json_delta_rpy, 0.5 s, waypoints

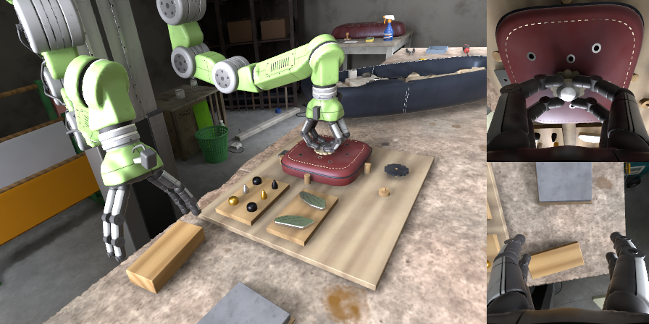R 482 -321 135, 31 -9 -94, -10 -99 7, 126, tips 18 -74 147, 18 74 147, -18 74 147, -18 -74 147. L 548 197 63, 0 0 -100, 100 -6 0, 11, tips 19 13 129, 18 -14 130, -18 -12 130, -18 13 130. Base. Camera 899 -543 472, -59 66 -47, 78 61 -12

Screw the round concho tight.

{"right": {"position": {"x": 0.0, "y": 0.2, "z": 0.1}}, "left": {"position": {"x": 0.1, "y": -0.1, "z": 0.2}, "rotation": {"roll": 0.0, "pitch": 0.3, "yaw": -61.2}, "grip": 0.00, "thumb": {"thumb_x": -0.1, "thumb_y": -4.5, "thumb_z": -2.7}, "index": {"index_x": 0.0, "index_y": 10.6, "index_z": -5.8}, "middle": {"middle_x": 0.0, "middle_y": 8.6, "middle_z": -4.9}, "ring": {"ring_x": 0.0, "ring_y": -10.0, "ring_z": -5.0}}, "base": {"forward": 0.2, "left": 0.0, "turn_left": 0.0}}
